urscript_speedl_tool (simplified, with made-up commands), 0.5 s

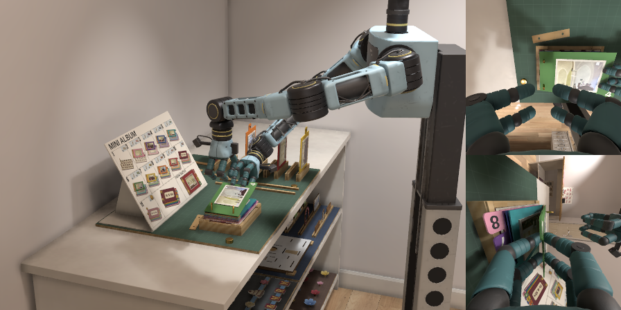R 17 746 1925, -35 27 -89, -10 -96 -25, 0, tips 19 -7 130, 19 6 130, -19 7 131, -19 -6 131. L -34 680 1789, 0 100 0, 36 0 93, 21, tips 19 19 109, 19 -18 109, -19 -18 109, -19 18 110. Base. Camera 1669, 0 32 95, 100 0 0

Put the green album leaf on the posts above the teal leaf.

right: speedl(in_tool([0.000, -0.029, -0.027, 0.20, 0.00, 0.00]), a=5)
right: rq_move(245)
right: set_thumb([0.000, -0.012, 0.003])
right: set_index([0.000, 0.017, 0.005])
right: set_middle([0.000, 0.020, 0.006])
right: set_ring([0.000, -0.018, 0.006])
left: speedl(in_tool([0.000, 0.000, 0.000, 0.00, 0.00, 0.00]), a=5)
left: rq_move(207)
left: set_thumb([0.000, 0.000, 0.000])
left: set_index([0.000, 0.000, 0.000])
left: set_middle([0.000, 0.000, 0.000])
left: set_ring([0.000, 0.000, 0.000])
set_base([0.000, 0.000, 0.000])
